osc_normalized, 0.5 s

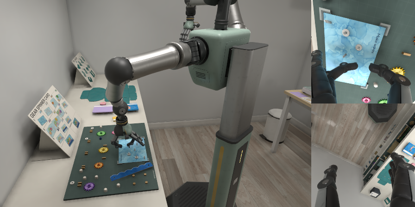R 555 -404 488, 0 0 -100, 0 100 0, 126, tips 0 -75 145, 23 74 147, 0 74 147, -23 74 147. L 266 456 45, -2 -4 -100, 44 89 -4, 23, tips 0 22 129, 23 -96 134, 0 -19 131, -23 -96 134. Base. Camera -521 987 744, 65 -63 -42, -69 -72 1

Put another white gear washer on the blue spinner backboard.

[0.004, 0.001, -0.001, 0.000, 0.000, 0.000, -1.00, 0.000, 0.000, 0.000, 0.000, 0.000, 0.000, 0.000, 0.000, 0.000, 0.000, 0.000, 0.000, 0.766, 0.026, 0.011, -0.004, -0.005, 0.213, 0.51, 0.000, 0.000, 0.000, 0.000, -0.015, -0.008, 0.000, 0.000, 0.000, 0.000, -0.016, -0.007, 0.000, 0.000, 0.000]
